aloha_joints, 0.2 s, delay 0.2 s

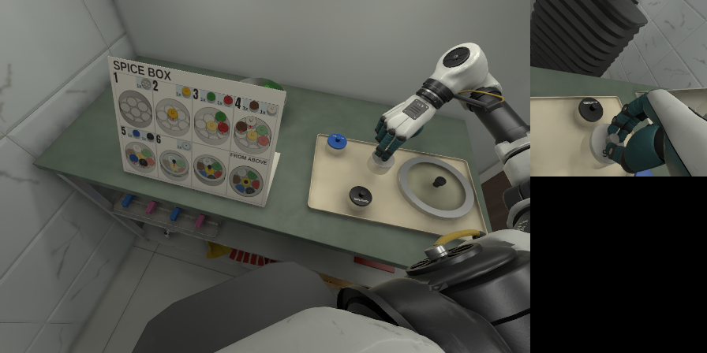R joints 10 71 68 -71 111 63, 319 -464 125, -3 13 -99, -22 97 13, 8, tips 15 34 124, 24 58 126, 6 56 125, -10 40 59, -21 39 54. Torso joints 287. Base. Camera 96 -34 591, 49 -22 -85, -37 -93 3
[0.173, 1.238, 1.190, -1.239, 1.939, 1.105, 0.08, 0.015, 0.034, 0.124, 0.024, 0.058, 0.126, 0.006, 0.056, 0.125, -0.010, 0.040, 0.059, -0.021, 0.039, 0.054, 0.287, 0.000, 0.000, 0.000]

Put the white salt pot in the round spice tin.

[0.454, 1.038, 1.154, -1.414, 1.862, 1.481, 0.00, 0.016, 0.044, 0.121, 0.022, 0.051, 0.123, 0.006, 0.051, 0.123, -0.010, 0.041, 0.057, -0.021, 0.040, 0.052, 0.287, 0.000, 0.000, 0.000]
